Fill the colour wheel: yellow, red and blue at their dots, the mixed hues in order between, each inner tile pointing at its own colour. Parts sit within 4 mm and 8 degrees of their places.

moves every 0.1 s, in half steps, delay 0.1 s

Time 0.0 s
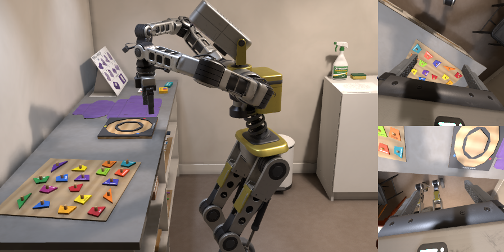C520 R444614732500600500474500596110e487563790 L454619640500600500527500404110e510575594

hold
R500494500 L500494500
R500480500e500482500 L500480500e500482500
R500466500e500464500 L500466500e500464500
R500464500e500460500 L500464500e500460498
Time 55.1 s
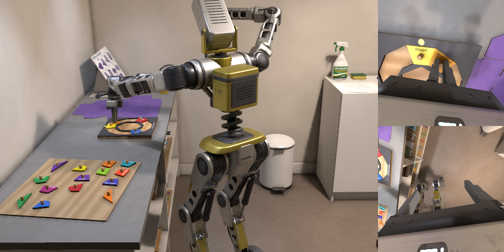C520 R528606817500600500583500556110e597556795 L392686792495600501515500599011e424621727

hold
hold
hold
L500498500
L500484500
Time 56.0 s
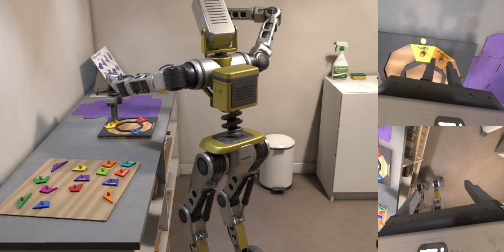C520 R528606817500600500583500556110e597556795 L392680792495600501517500598028e422619725

L505488442500544500500
L507496420500552500500
L510500407500558500500
L511500397500562500500
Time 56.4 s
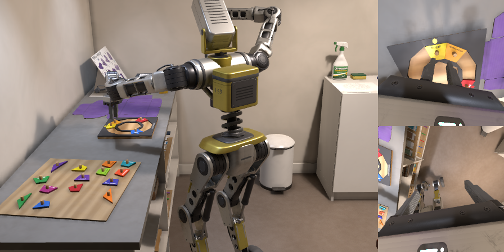C520 R528606817500600500583500556110e597556795 L393677780495600503548500588028e412620708

L512500393502562500500
L512500393502562500500
L512500393500562500500
L514502391500560500500
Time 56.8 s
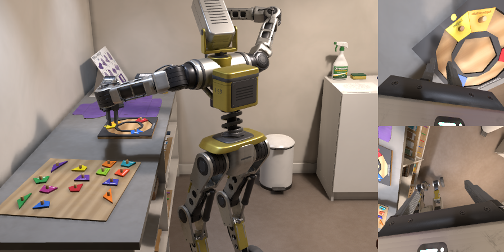C520 R528606817500600500583500556110e597556795 L395677759496600506579500561028e406618681

L512502391500560498500
L512500393500562498500
L512500393500562500500
L512500391500560500500
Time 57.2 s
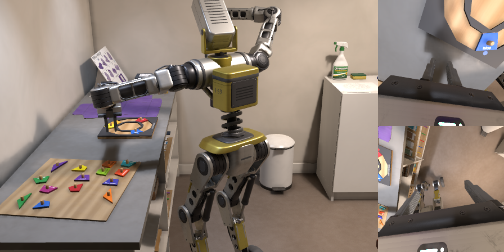C520 R528606817500600500583500556110e597556795 L398677732499600508599500513028e408611657

L512500391500560498500
L512502393502562498500
L512502393502562498500
L512502391500562500500
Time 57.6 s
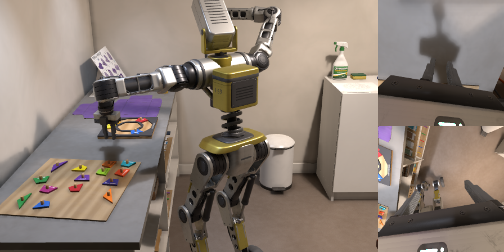C520 R528606817500600500583500556110e597556795 L401677708503600509594500466028e417598638

L512504391500562500500e555446449
L511506397500558498500e550460460
L510510407500554498500
L507516422500548500500
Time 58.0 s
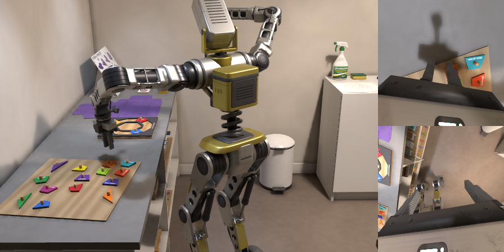C520 R528606817500600500583500556110e597555796 L404678684507600507570500428028e429586626

L505518440500538500500
L503518462500524498500
L502514480500514500500
L501508492
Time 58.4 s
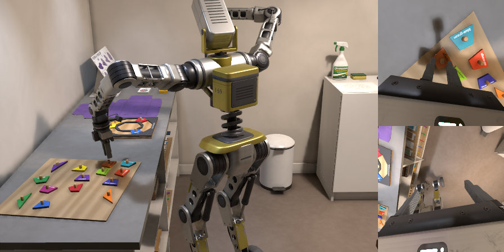C520 R528606817500600500583500556110e597555796 L405682670509599505547500412028e434581623

L500502498498502500500
hold
hold
L500500500
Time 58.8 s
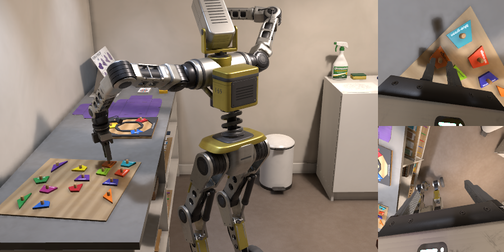C520 R528606817500600500583500556110e597555796 L405683669509599504544500410028e434582623

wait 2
L500510500
L500520502
L500522502
L500520500
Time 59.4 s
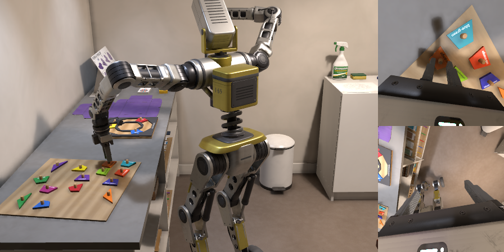C520 R528606817500600500583500556110e597555796 L405685669509599504544500410028e433582624

L500512500
L500506500500500500472
hold
hold
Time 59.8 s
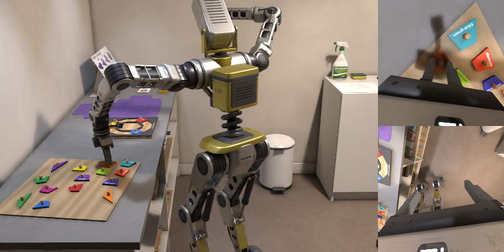C520 R528606817500600500583500556110e597555796 L405688669509599504544500410027e431584625

hold
L500496500
L500480500
L500464500500498500500
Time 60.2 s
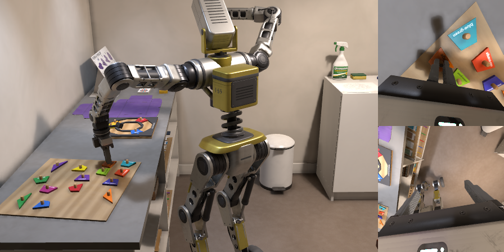C520 R528606817500600500583500556110e597555796 L405687669509599504544500410011e431583625

L501456506500494500500
L501458516500488500500
L499468538500476500500
L498480562500464500500e481518508
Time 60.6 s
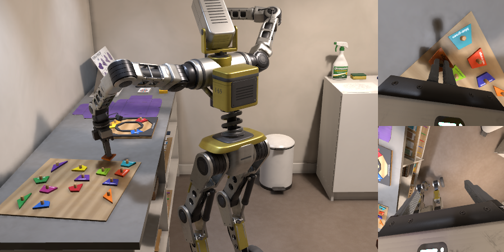C520 R528606817500600500583500556110e597555796 L405679671509600505548500412011e435580623

L496492586500452500500e462534521
L495498604500444500500e449544532
L498500614500442500500
L497500620502440500500
